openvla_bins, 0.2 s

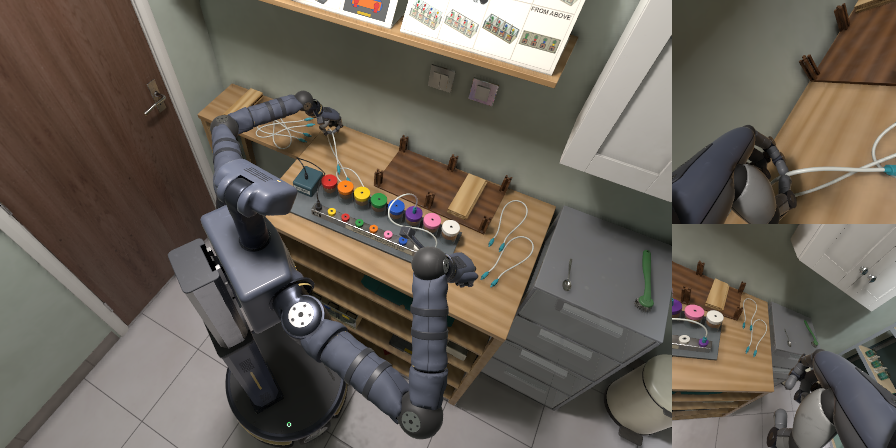R 279 139 1093, 3 58 82, 86 -43 27, 15, tips 17 26 107, 17 68 108, 6 44 74, -10 40 66, -22 39 60. L -15 -367 1794, 3 59 81, -88 40 -26, 0, tips 18 -37 107, 20 -51 108, 7 -45 63, -10 -43 56, -22 -41 51. Base. Camera 2204, -3 -58 -81

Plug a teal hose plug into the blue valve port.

128 128 128 128 128 128 41 128 128 128 128 128 128 128 128 128 128 128 128 128 128 128 126 119 133 127 111 105 0 128 128 128 128 128 128 128 128 128 128 128 128 128 128 128 128 128 128
